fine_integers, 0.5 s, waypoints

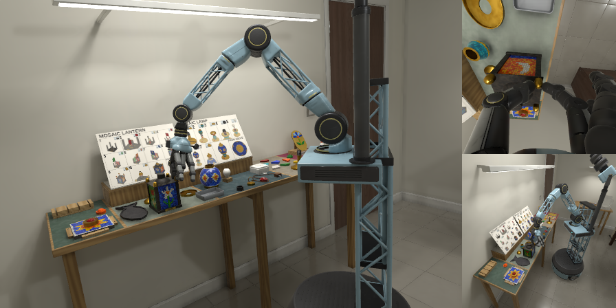R 719 258 157, 14 22 -97, -85 53 0, 12, tips 0 -20 176, 30 102 172, 0 15 178, -30 112 167. Base. Camera -53 1395 502, 39 -90 -20, -92 -38 -9
71879,25830,15667,-14139,25382,1924,1156,0,-1954,17600,3034,10223,17200,0,1531,17778,-3034,11209,16748,0,0,0

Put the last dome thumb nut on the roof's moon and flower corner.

71982,26050,15500,-3381,30201,931,0,0,-1341,17446,3034,10230,17193,0,793,17540,-3034,11236,16644,-3,1,0
